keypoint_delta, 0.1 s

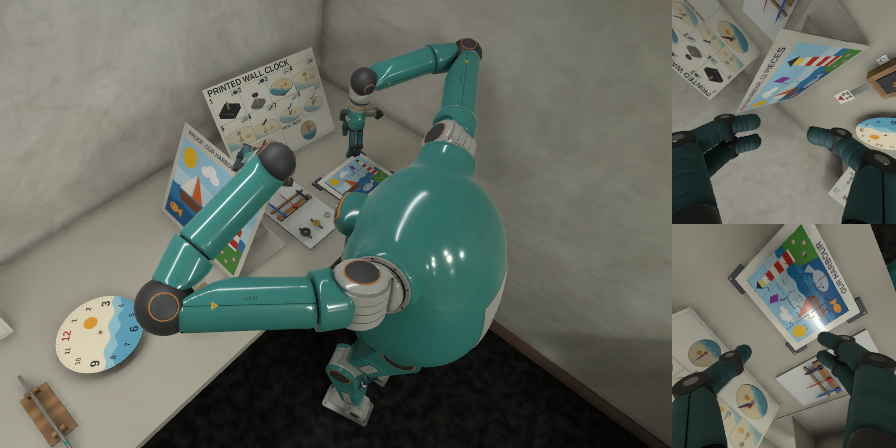R 103 914 1015, -8 99 7, 23 9 -97, 73, tips 0 -45 145, 12 45 147, -12 45 146. L -169 727 663, -43 76 49, -17 46 -87, 45, tips 0 31 130, 12 -31 131, -12 -31 131. Base. Camera 1077, 6 80 60, 100 -7 0

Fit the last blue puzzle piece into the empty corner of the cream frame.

done
